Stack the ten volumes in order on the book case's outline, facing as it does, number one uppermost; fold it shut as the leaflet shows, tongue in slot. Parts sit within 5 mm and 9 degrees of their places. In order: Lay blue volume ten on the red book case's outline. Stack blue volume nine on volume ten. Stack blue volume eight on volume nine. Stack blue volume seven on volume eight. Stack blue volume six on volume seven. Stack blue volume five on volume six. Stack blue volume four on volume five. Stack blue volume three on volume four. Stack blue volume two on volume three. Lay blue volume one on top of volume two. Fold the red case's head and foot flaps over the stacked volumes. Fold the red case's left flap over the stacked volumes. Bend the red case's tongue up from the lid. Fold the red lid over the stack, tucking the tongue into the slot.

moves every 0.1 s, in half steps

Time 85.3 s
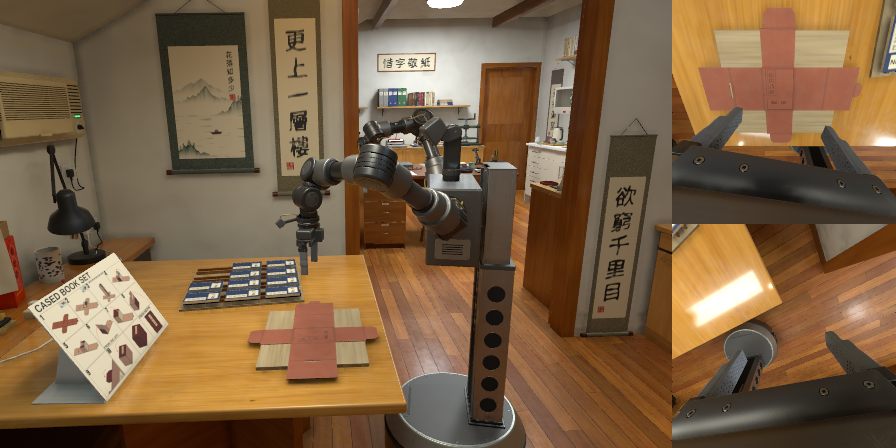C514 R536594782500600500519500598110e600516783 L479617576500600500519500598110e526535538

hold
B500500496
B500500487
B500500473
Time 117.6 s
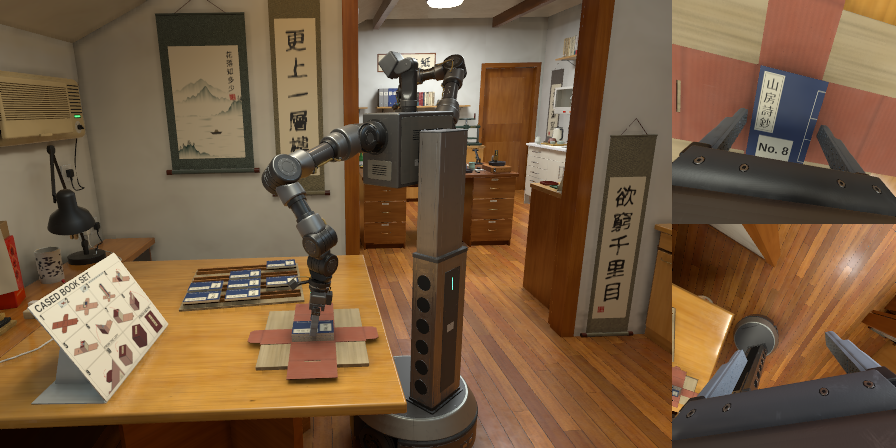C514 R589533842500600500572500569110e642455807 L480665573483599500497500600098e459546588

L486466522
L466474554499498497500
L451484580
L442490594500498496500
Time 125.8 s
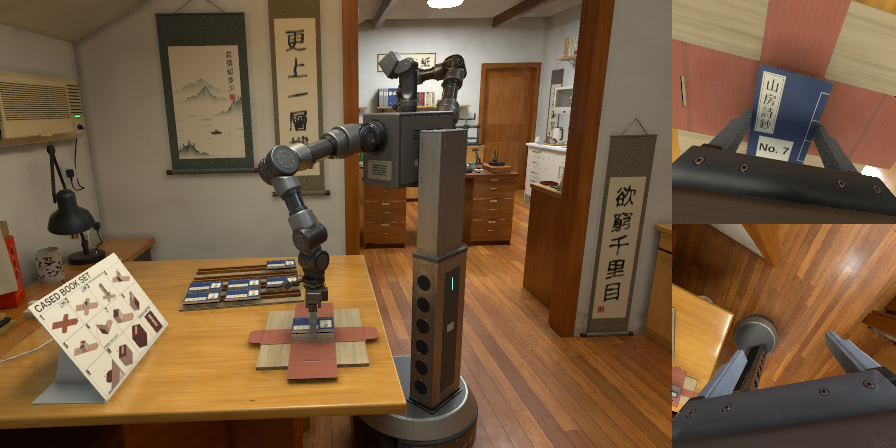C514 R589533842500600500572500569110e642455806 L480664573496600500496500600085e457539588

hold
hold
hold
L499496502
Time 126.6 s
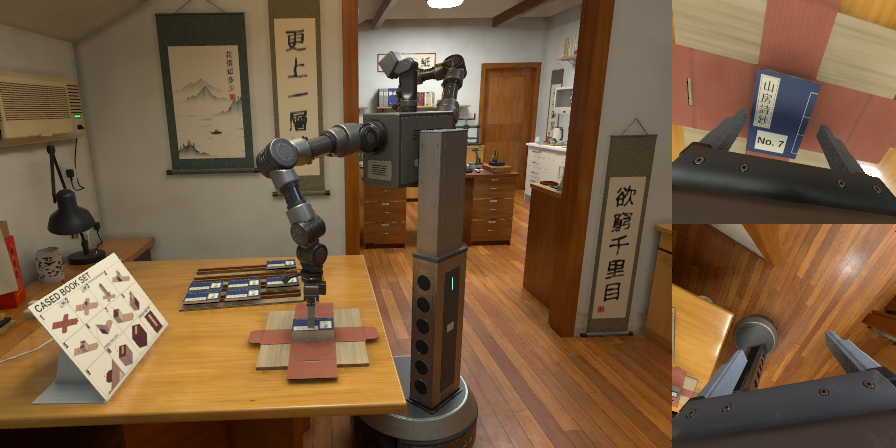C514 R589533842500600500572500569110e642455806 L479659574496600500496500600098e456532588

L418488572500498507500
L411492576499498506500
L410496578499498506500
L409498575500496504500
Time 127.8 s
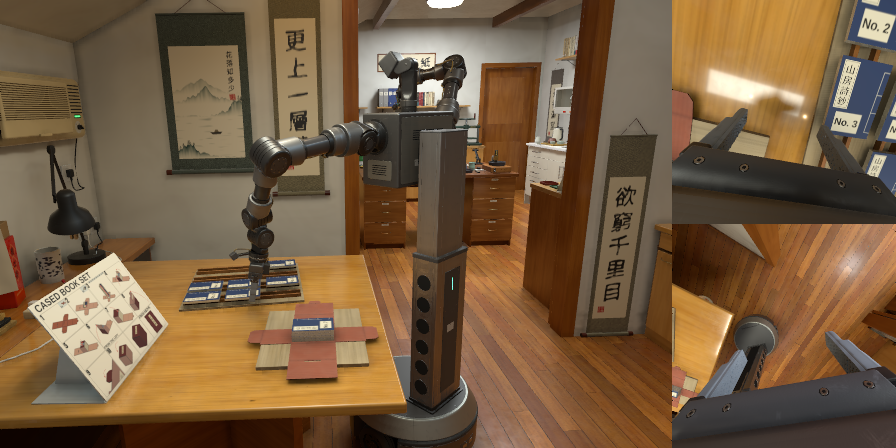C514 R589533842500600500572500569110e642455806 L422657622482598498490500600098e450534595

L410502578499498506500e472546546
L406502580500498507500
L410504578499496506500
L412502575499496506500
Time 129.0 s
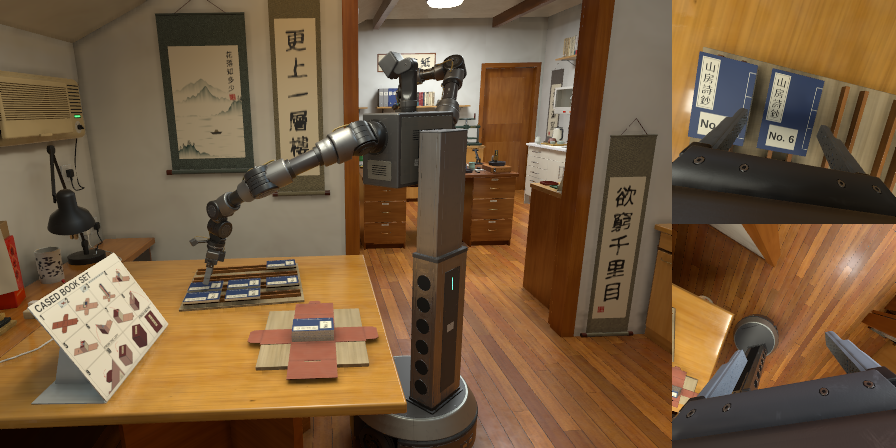C514 R589533842500600500572500569110e642455806 L370660667470595496485500599098e435560643

L488518509
hold
hold
hold
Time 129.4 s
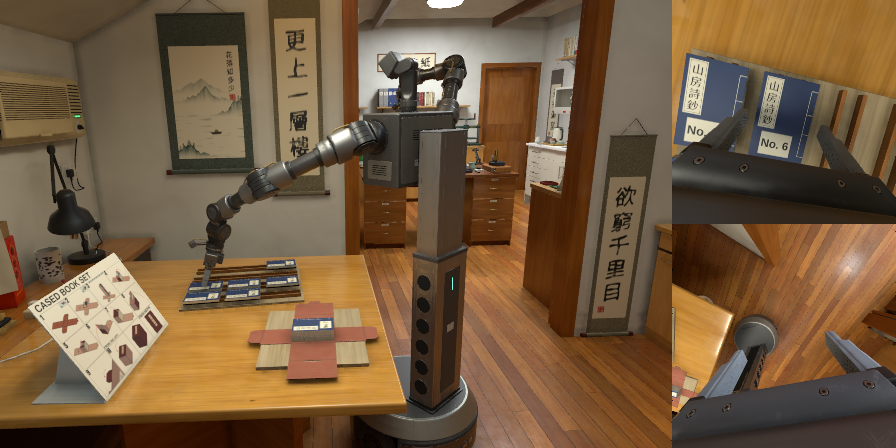C514 R589533842500600500572500569110e642455806 L368662668469595495485500599098e435562647

hold
L500512500
L500524500
L500530500
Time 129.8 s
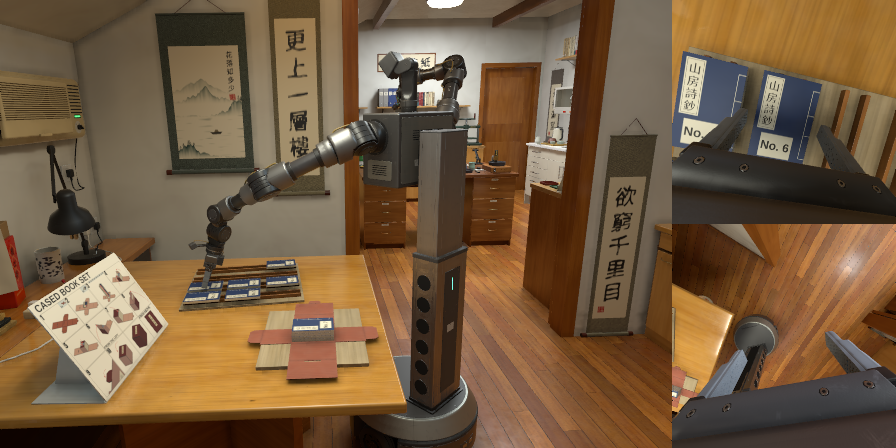C514 R589533842500600500572500569110e642455806 L368665668469595495485500599098e436564649

L498526499
L500516500
hold
hold
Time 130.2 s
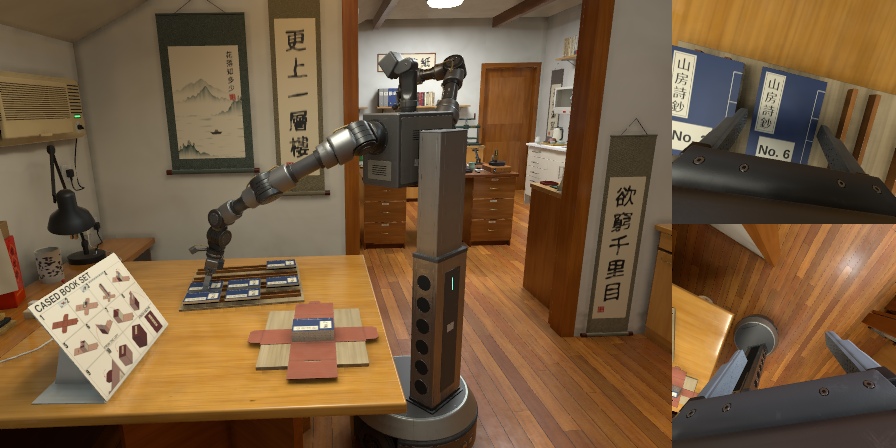C514 R589533842500600500572500569110e642455806 L368668668469595495485500599098e437567653

hold
hold
L500500500500500500484
hold
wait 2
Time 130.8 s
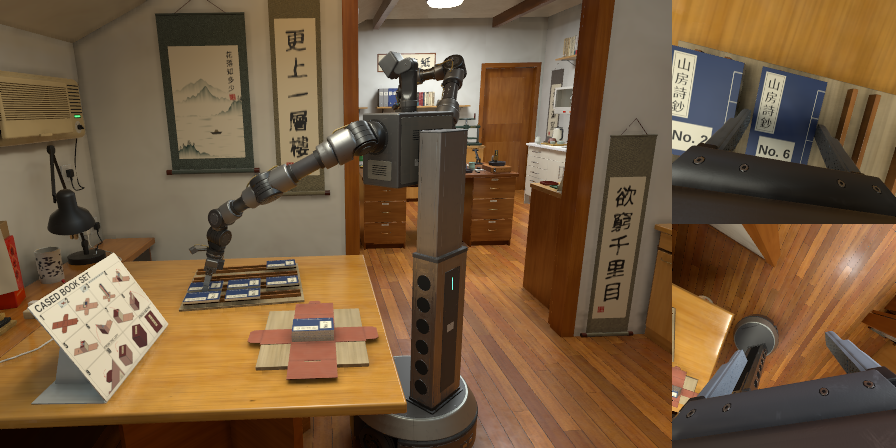C514 R589533842500600500572500569110e642455806 L368668668469595495485500599085e437567652

hold
hold
L500490500
L501470498
L518462483500502500500
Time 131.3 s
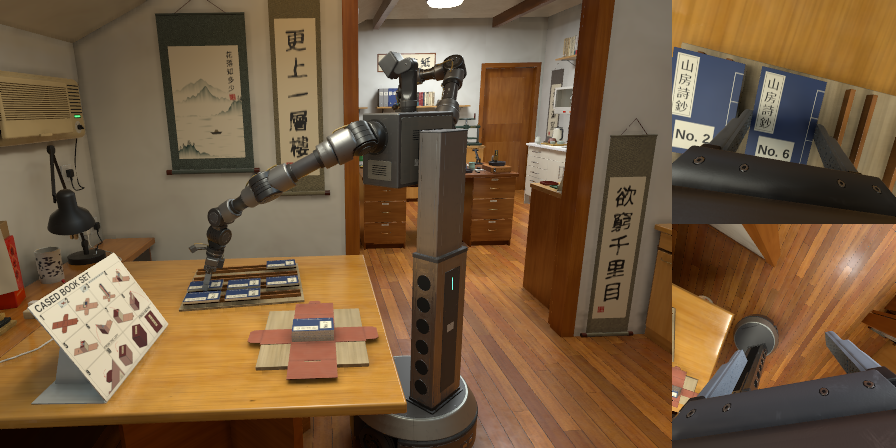C514 R589533842500600500572500569110e642455806 L368666668469595495485500599085e436565650

L547468458
L572480436502504501500e513460369
L585486428e517454377
L588492425
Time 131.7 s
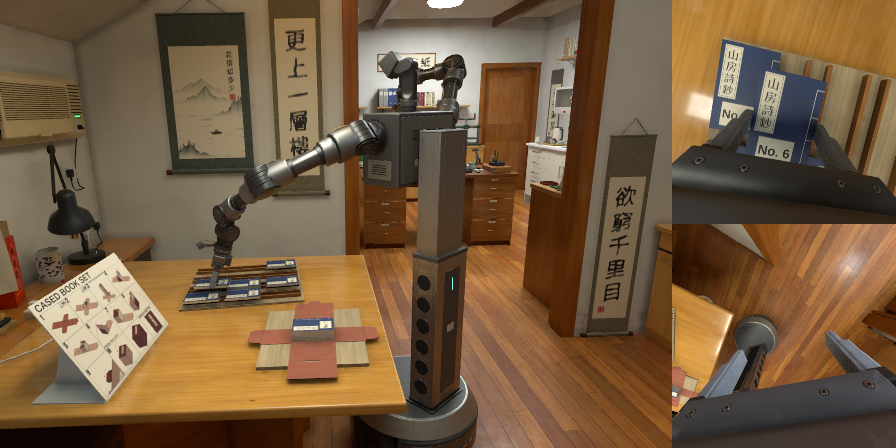C514 R589533842500600500572500569110e642455807 L380661657468595496487500599085e438556626

L587494427499502497500
L587492427499504497500
L586492429500504500500
L587492427500504500500
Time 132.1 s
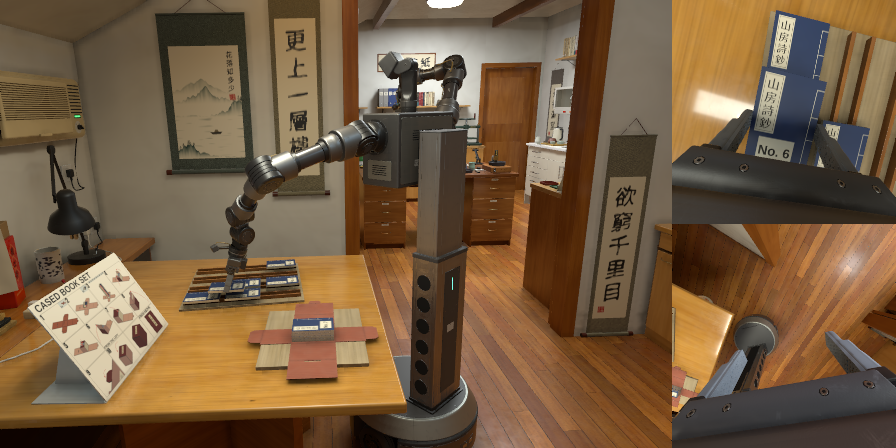C514 R589533842500600500572500569110e642455806 L398659642468595496489500599085e443548608

L586492426
L585492428501502498500
L585492428500502500500
L585492428500504500500
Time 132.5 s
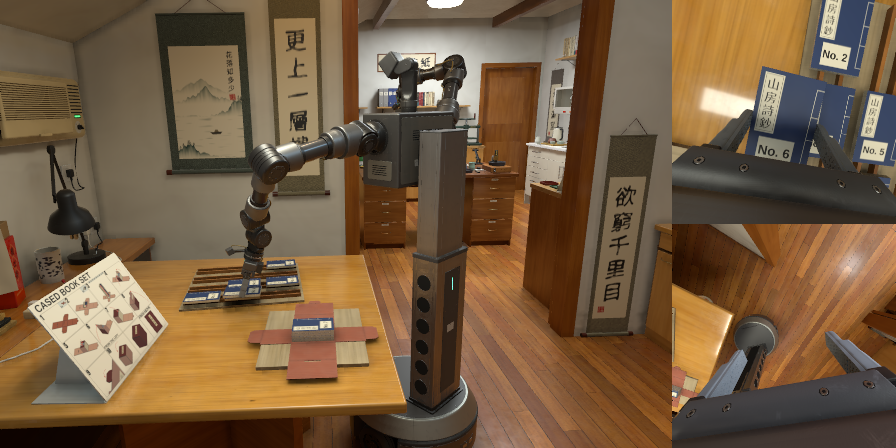C514 R589533842500600500572500569110e642455806 L415657627468595497491500600085e449538597

L587492427
L586492429
L586492429500504500500
L585494428
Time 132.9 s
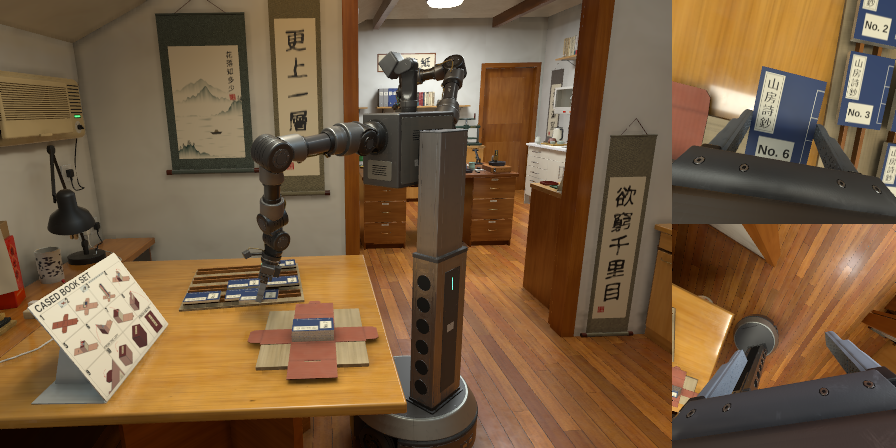C514 R589533842500600500572500569110e642455806 L431656614468595498492500600085e453529591

L583492427
L584494429500502500500
L584496429500504500500
L586500429
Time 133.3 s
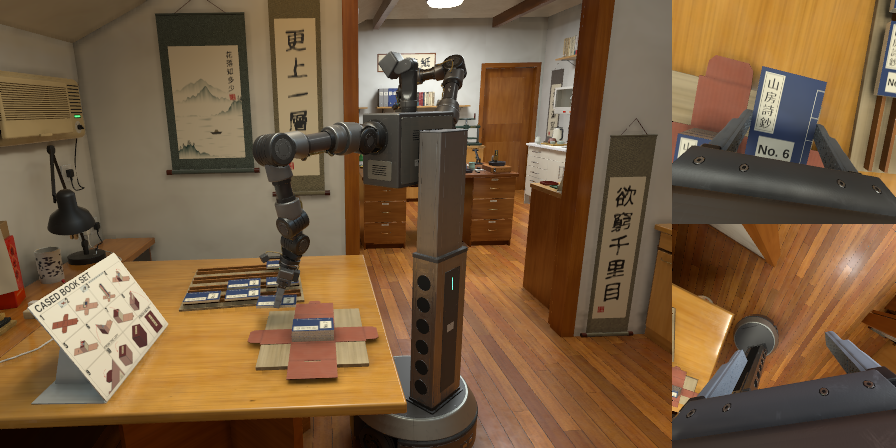C514 R589533842500600500572500569110e642455806 L449655599468595498495500600085e455528589

L585502428
L585506428
L582510428502502501500
L579514433
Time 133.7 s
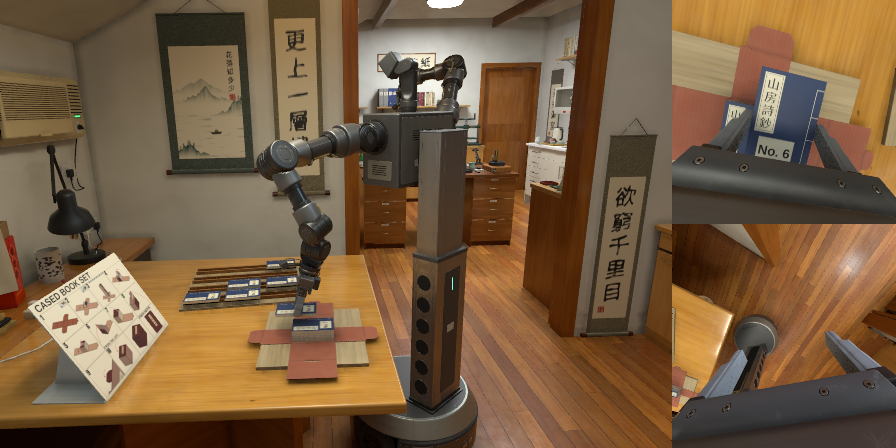C514 R589533842500600500572500569110e642455806 L466655584469595499496500600085e457537588

L573516439e528572493
L553518455
L529524476
L511522490
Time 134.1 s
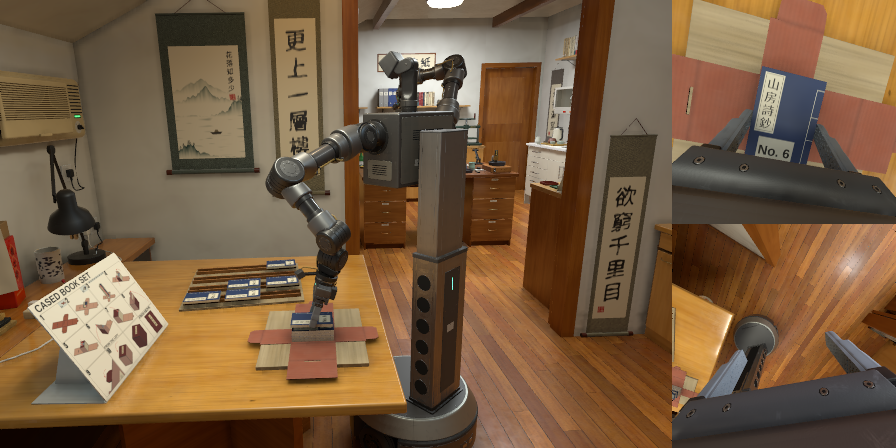C514 R589533842500600500572500569110e642455806 L480659573468595500497499600085e462549587

L501512498
hold
hold
hold
L502500501500500500513
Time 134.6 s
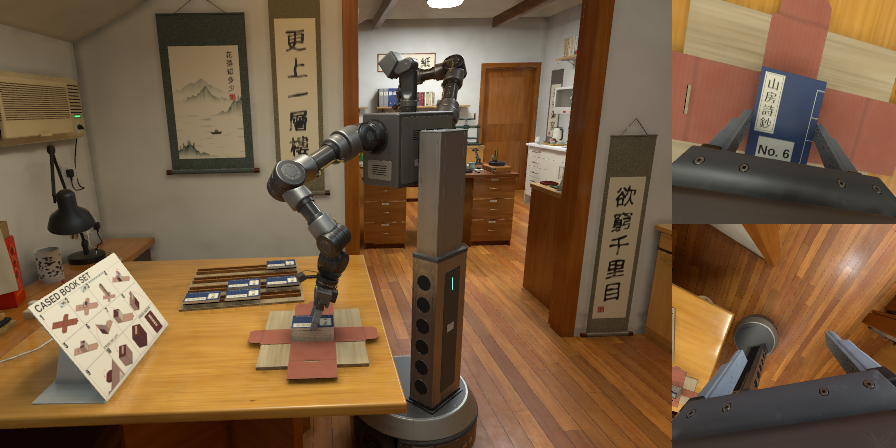C514 R589533842500600500572500569110e642455806 L480661573468595499497500600085e463550587

hold
L500500500
hold
L499490502500502500500
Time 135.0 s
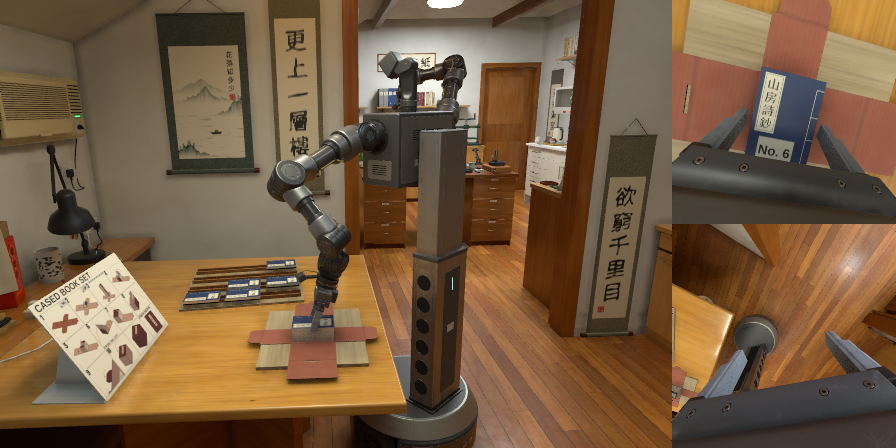C514 R589533842500600500572500569110e642455806 L480661573468595499497500600098e463550587

L497472505500504500500
L491466515500512500500
L478474531498526499500
L468488544498536499500
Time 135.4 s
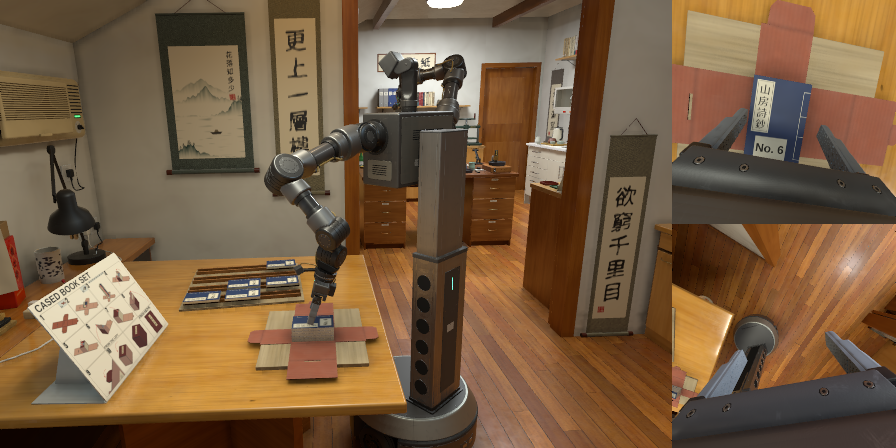C514 R589533842500600500572500569110e642455806 L479657575468595501503500600098e461545587

L465494549499540497500
L465496549501540498500
L466496547501538498500
L466496547499538497500
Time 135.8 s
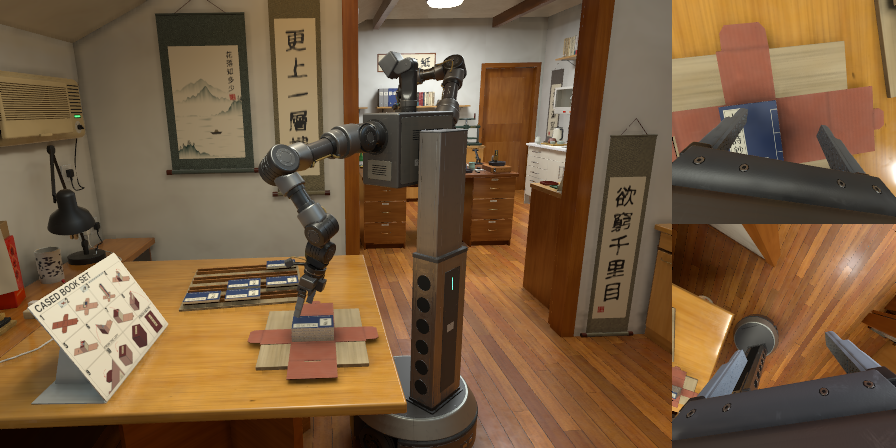C514 R589533842500600500572500569110e642455806 L471655586471595510534500594098e458538588

L468496548499538497500
L465496549498540499500
L466498547498540499500
L466500547499538497500
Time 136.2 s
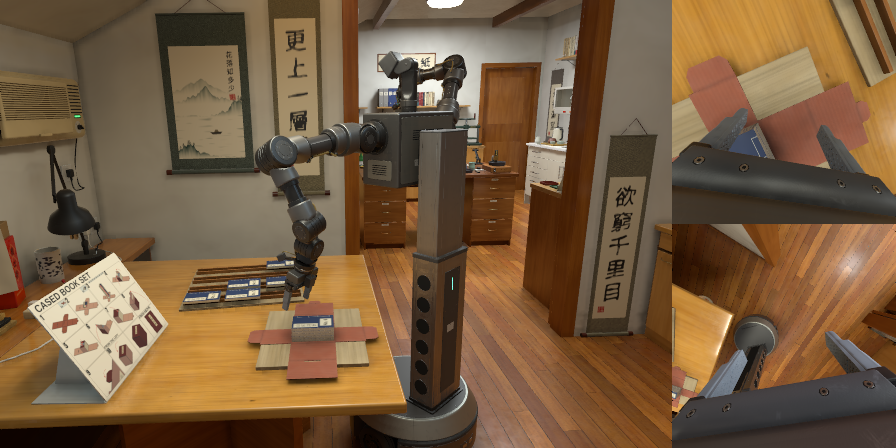C514 R589533842500600500572500569110e642455806 L465655595475596516556501583098e456531589

L467500546499538497500
L467500546498538499500
L469502547498540499500
L469502547498538499500
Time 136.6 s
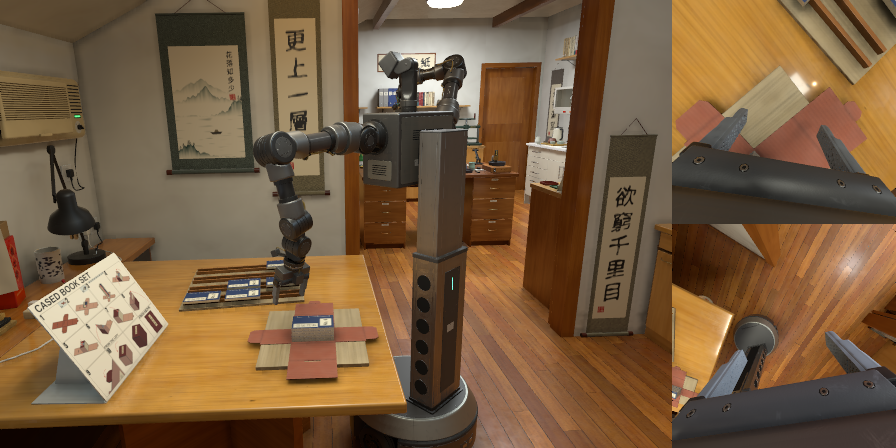C514 R589533842500600500572500569110e642455806 L457655606483596521579501561098e455527589

L465502545498538499500
L466504547498540499500
L467504546498540499500
L467502546498538499500
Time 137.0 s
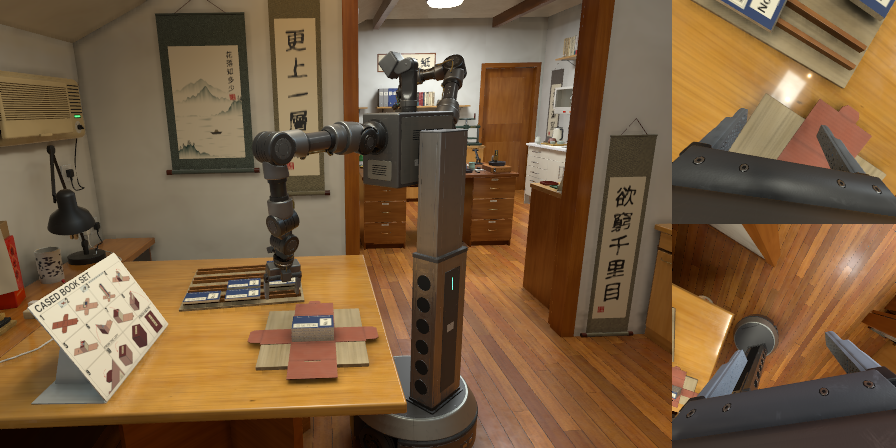C514 R589533842500600500572500569110e642455806 L451655614489596524592501540098e454526590

L467502546498538499500
L466502547498538499500
L467504546498538499500
L467502546497538501500
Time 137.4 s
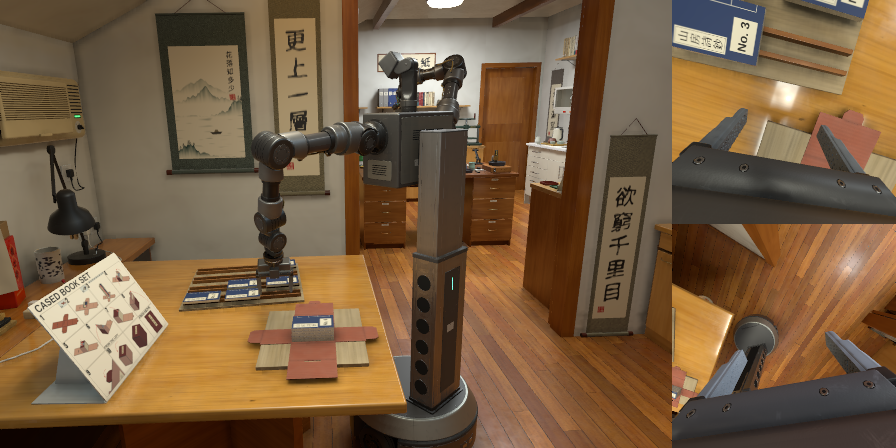C514 R589533842500600500572500569110e642455806 L443656624497597525599500510098e453528591

L468502544497538501500
L467502546497540501500
L468504544497540501500
L468504544498538499500
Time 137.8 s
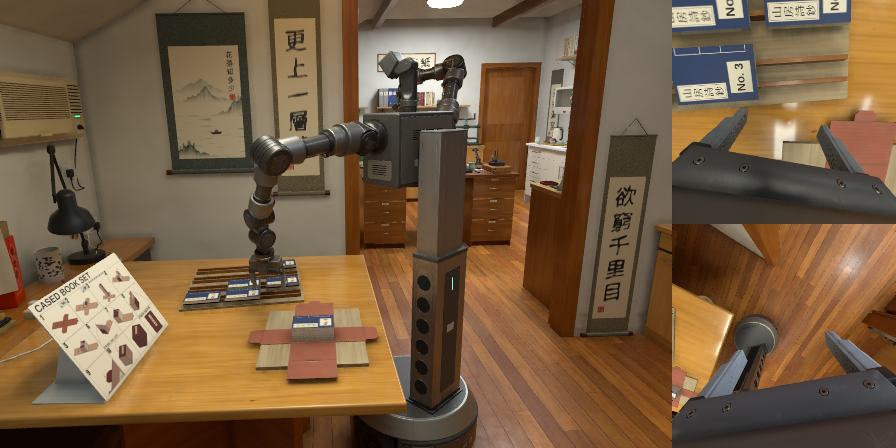C514 R589533842500600500572500569110e642455806 L437657632503597523599501485098e451533594

L465504545498538499500
L465502545497538501500
L467502546499540502500
L465502545499540502500
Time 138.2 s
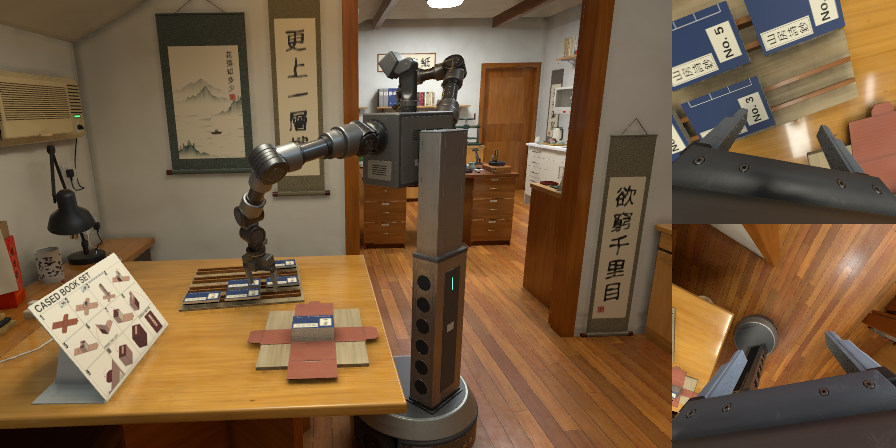C514 R589533842500600500572500569110e642455806 L430657642509597521591500459098e448540599

L467504543497538501500
L465504545497538501500
L465504545499538502500
L465502545498538503500
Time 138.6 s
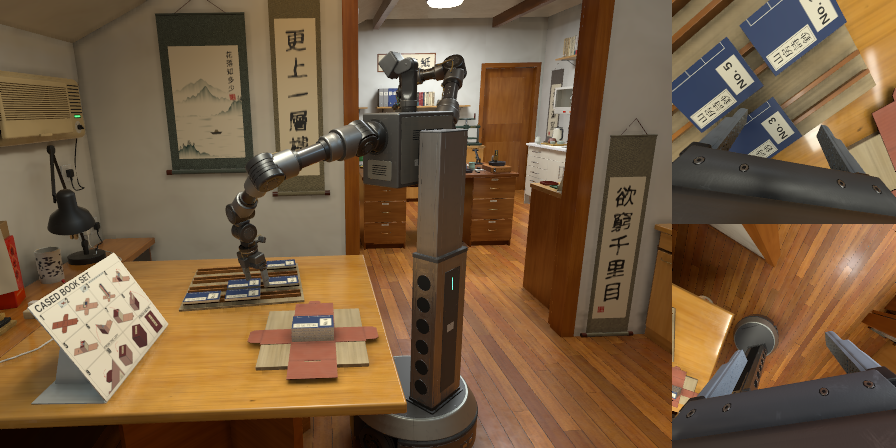C514 R589533842500600500572500569110e642455806 L422658652514598516574501432098e443547608

L467502543498540503500
L467502543499540502500
L467504543499538502500
L465504545499538502500e474512569
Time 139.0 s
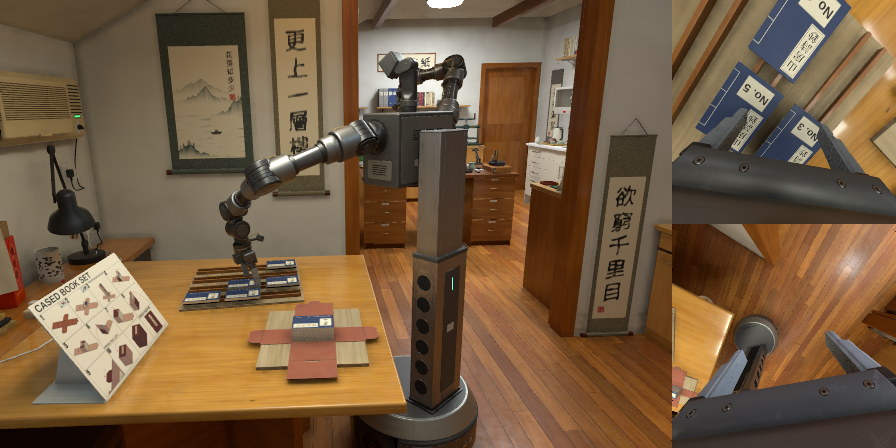C514 R589533842500600500572500569110e642455806 L415659661516598511552501414098e439553619

L464502543498538503500
L464502543498538503500
L467506543499540502500
L471512536499534502500
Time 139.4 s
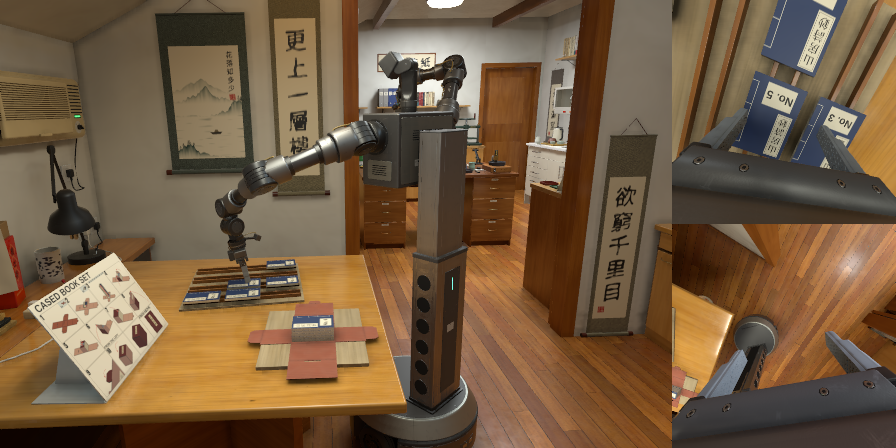C514 R589533842500600500572500569110e642455806 L408659670517598506526501403098e434555635

L478520524499524502500
L489522514499512502500
hold
hold
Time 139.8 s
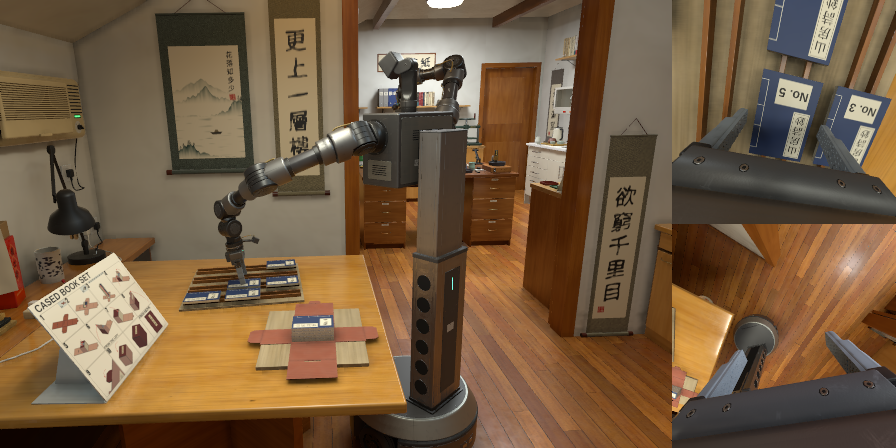C514 R589533842500600500572500569110e642455806 L405663673517598503515500401098e434558643

L500500500
L500500500
L500502500
L500510500
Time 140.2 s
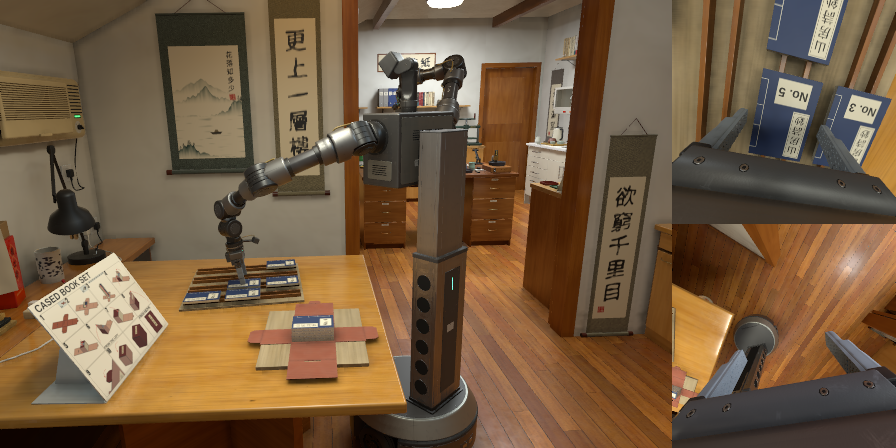C514 R589533842500600500572500569110e642455806 L405663673517599503515501401098e434558643

L500520500498502499500
L500526500
L500524500
L500516500
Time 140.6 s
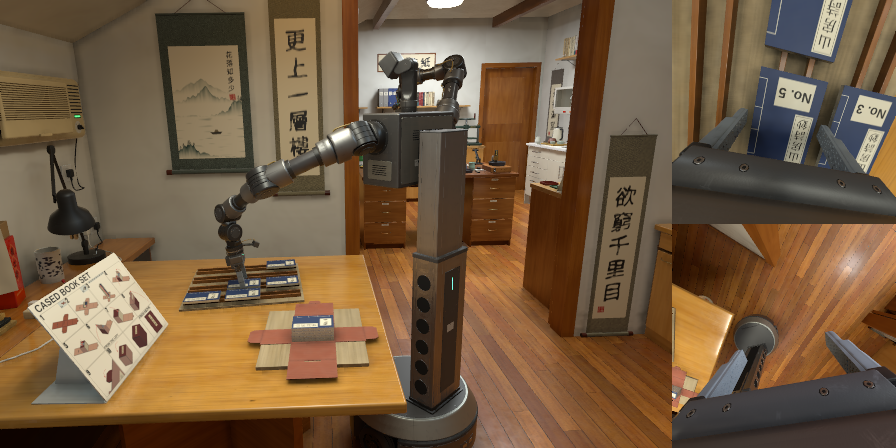C514 R589533842500600500572500569110e642455806 L405667674517598502514500401098e435561648

hold
hold
hold
L500498500500500500484
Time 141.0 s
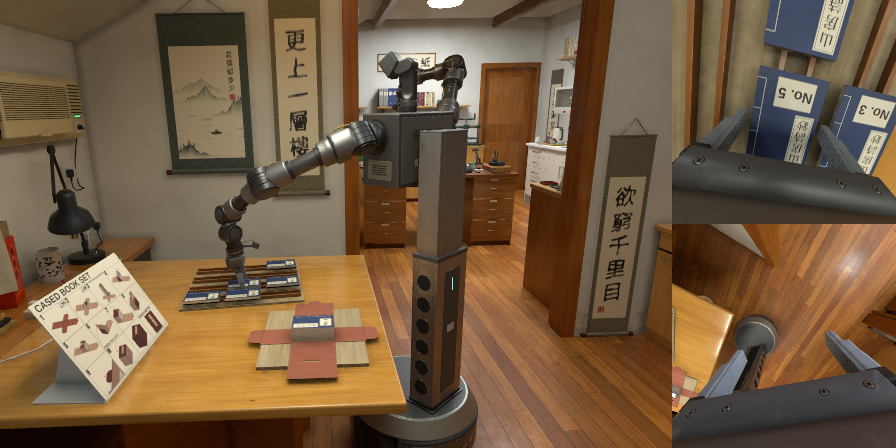C514 R589533842500600500572500569110e642455806 L405668673517598502514500401098e435562648

hold
hold
hold
L501490498
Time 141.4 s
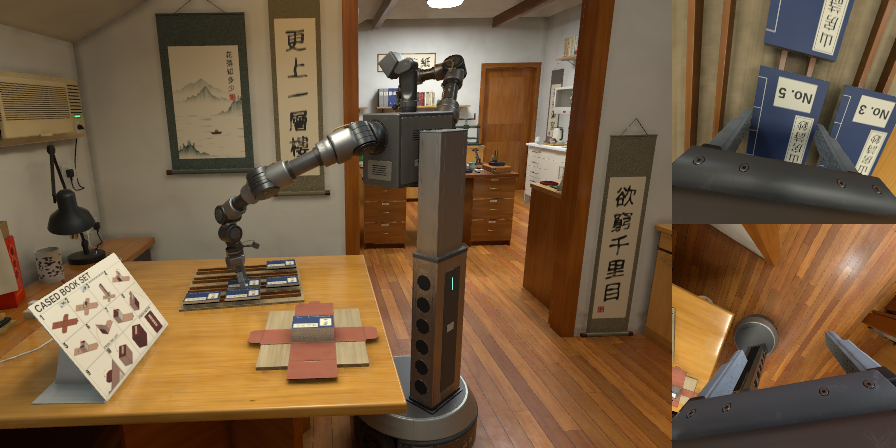C514 R589533842500600500572500569110e642455806 L405668673517598502514500401085e435562648

L502472497
L514462478
L537466448500502500500
L557478423500504500500
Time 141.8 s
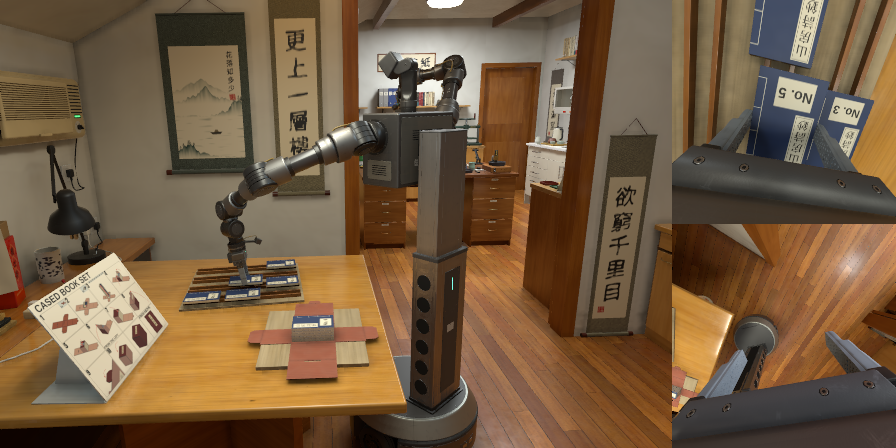C514 R589534843500600500572500569110e642455806 L410662667517599501513499401085e434556637

L566482412
L568486408501502498500
L567486410501504498500
L568486413
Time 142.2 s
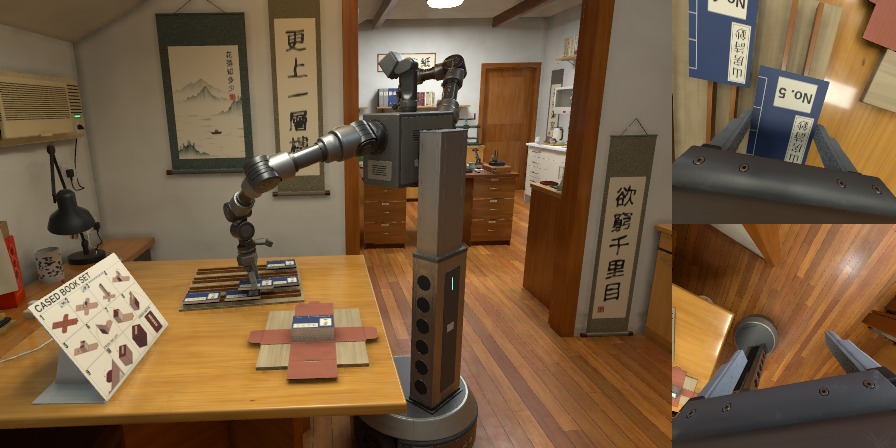C514 R589533842500600500572500569110e642455806 L422659650517599502511500401085e440549615

L568486413
L567488410500504500500
L569488407
L567486410501504498500
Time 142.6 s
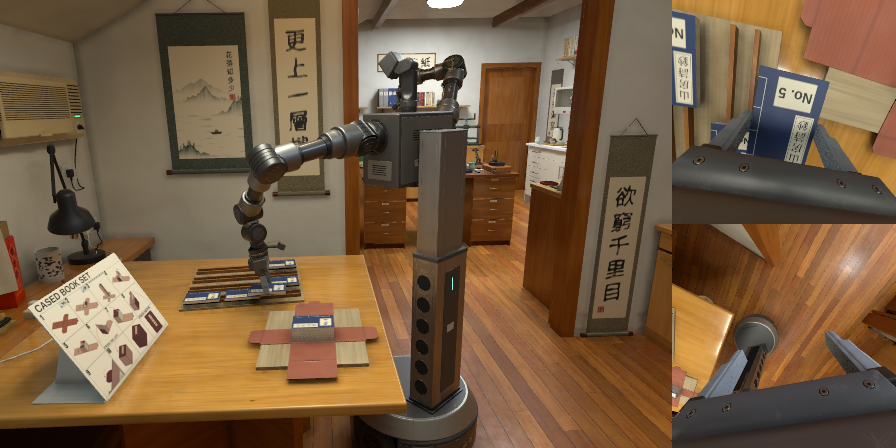C514 R589533842500600500572500569110e642455806 L438656629517599501509500400085e446539601

L567486410
L567486410500504500500
L567486410
L567488410500502500500
